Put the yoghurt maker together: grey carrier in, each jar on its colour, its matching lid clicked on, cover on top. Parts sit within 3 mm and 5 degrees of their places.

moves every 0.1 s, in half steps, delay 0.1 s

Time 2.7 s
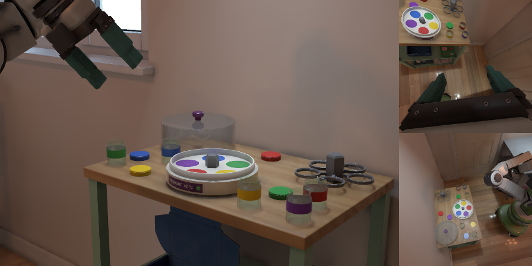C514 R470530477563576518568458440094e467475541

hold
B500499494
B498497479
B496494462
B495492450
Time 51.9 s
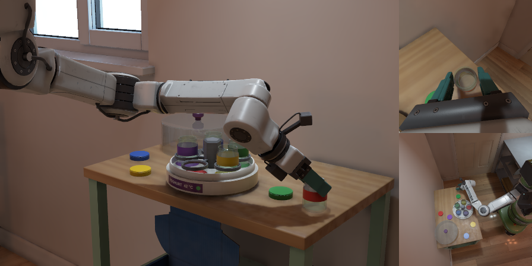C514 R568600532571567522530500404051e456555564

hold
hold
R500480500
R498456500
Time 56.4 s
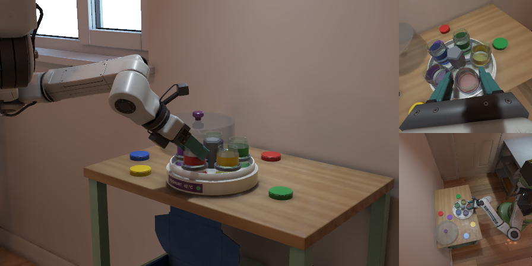C514 R501590564562567540554500416060e386554569

R498466500e501486504
R491442505
R476432511500498500512
R448460526500490500500
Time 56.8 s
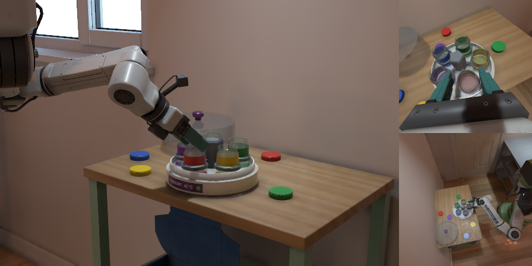C514 R501583564562567540554500416060e386550570

R423500539500484500500
R410526545500478500500e405518450
R408534545500476500500
R410536545500476500500
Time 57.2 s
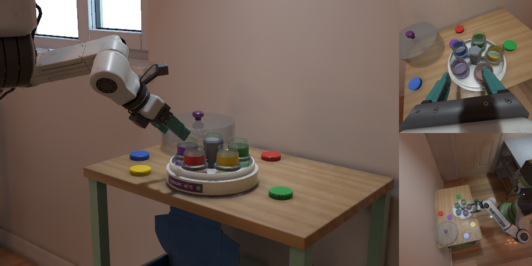C514 R489579570559567545561500420072e372547564

R410536545500478500500
R416544544500480500500e430518433
R426550543500482500500
R451556536
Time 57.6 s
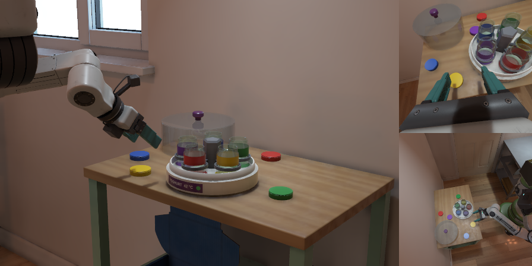C514 R468588581550567555574500433072e355551550

R476554527
R496542518
R501526508
R501514504
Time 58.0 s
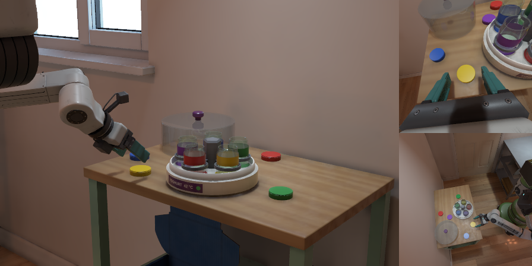C514 R461598587548567557577500436072e351554544

R502508502
hold
R500500500
hold
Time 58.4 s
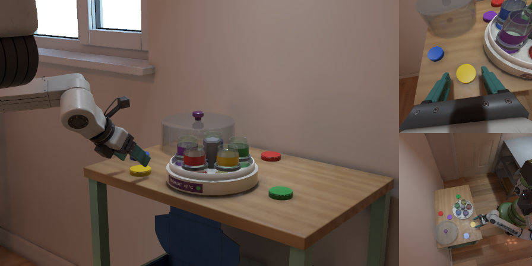C514 R461602588547567557577500436072e351555544

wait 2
R507514509e510516501
R514528518
R518530520
R514524516500500500472
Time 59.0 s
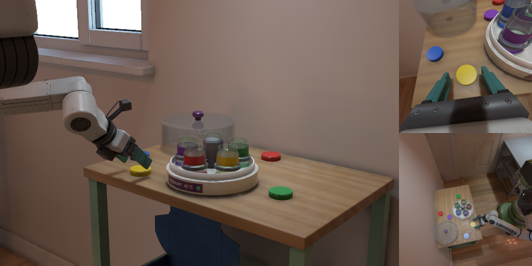C514 R463605590547567557577500436072e353558545

R507516511
R503510504
R502504502
R502500500
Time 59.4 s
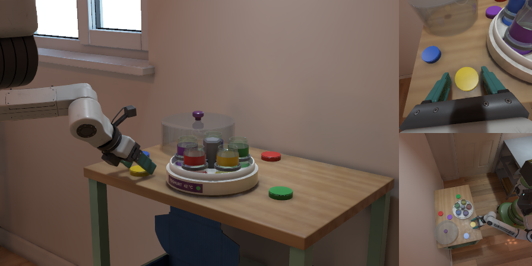C514 R465608592547567557577500436070e355559546

hold
hold
hold
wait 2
R500480500
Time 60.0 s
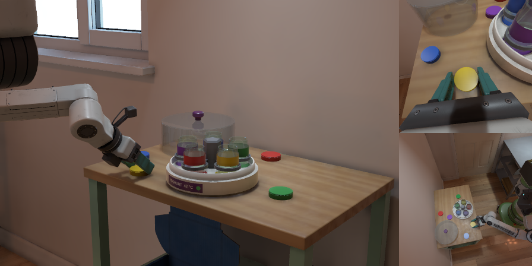C514 R465608592547567557577500436054e355559546

R500456500
R504426499e500466518
R511406493
R528400485500498500500
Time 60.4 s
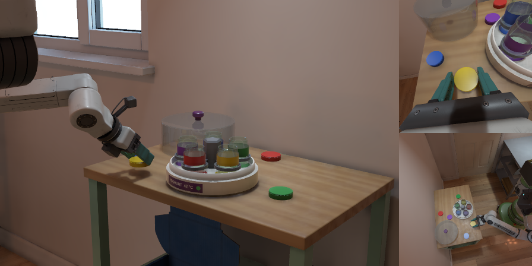C514 R465600592547567557577500436054e355555548

R547406476500496500500
R569424464500492500500
R582446456500486500500
R593468451502484500500
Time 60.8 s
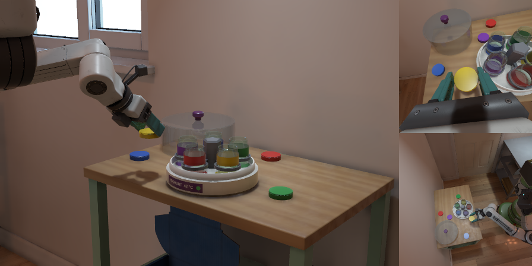C514 R474581587546567558579500439054e365547560

R597482447502482500500e657512564
R599486446500482500500
R599488448500482500500
R599490448500484500500
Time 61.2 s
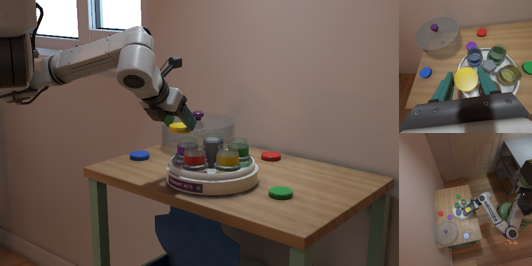C514 R494576577538567564586500449054e397548573

R597492448500486500500e658466509
R587500452500490500500e632442504
R571508460502494500500e605440497
R541518477500496500500e561460495
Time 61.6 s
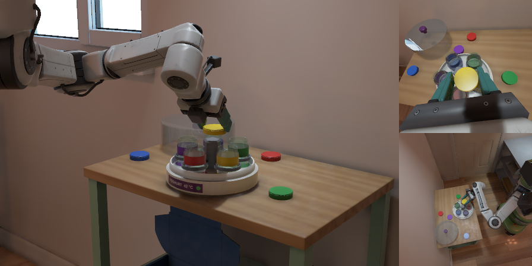C514 R514574566531567567591500458054e429542576

R515524490e522482499
R502520500
R500512500
hold
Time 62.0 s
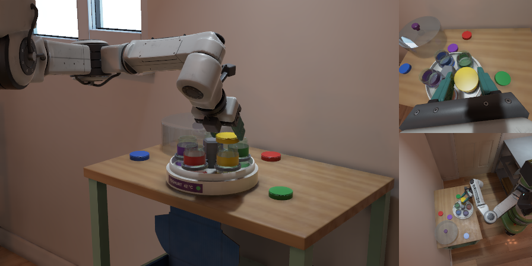C514 R520579563530567568592500460054e437537575

hold
hold
R500510500
R500520498
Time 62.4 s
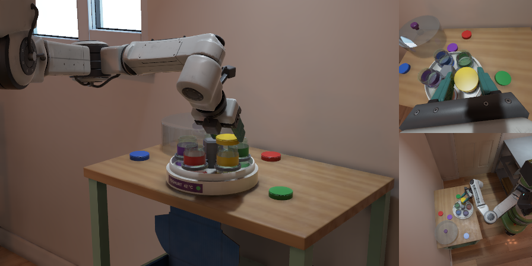C514 R520579563530567568592500460054e437537575

R500526498
R500526500
R500526500
R498524500
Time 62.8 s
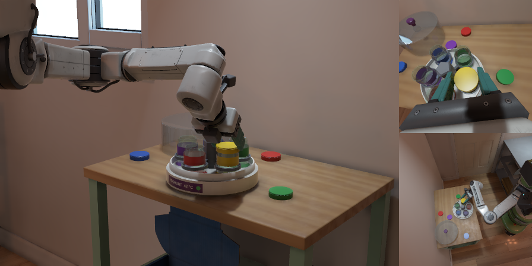C514 R520584563530567568592500460054e437540575

R498524498
hold
hold
R498512500
R498506500496500503510
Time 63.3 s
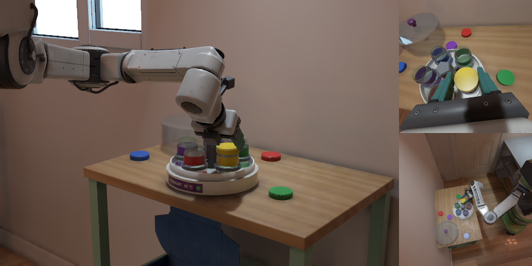C514 R520585563531565569592499460054e437540575

R498504500496500501509
R500502498498500502500
R500500500
R500494500
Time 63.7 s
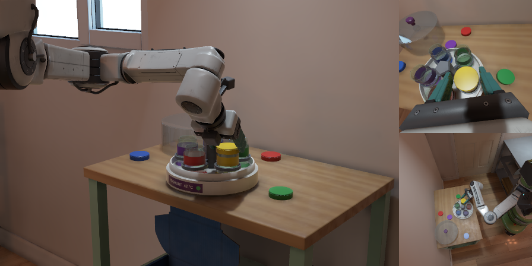C514 R520585563530566568592500460063e437541575

R502480498
R507464491500502500509
R524460473500512500500
R542466457502524500500
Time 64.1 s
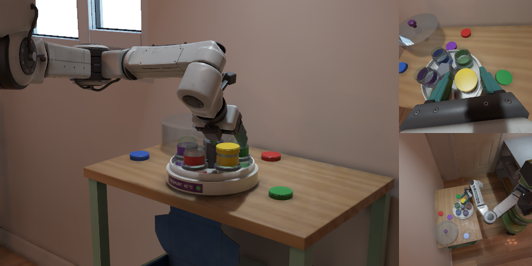C514 R521581562530567568591500459063e438539575

R553484448502534498500
R555500444502538498500
R555512448502538498500
R554522454502538498500
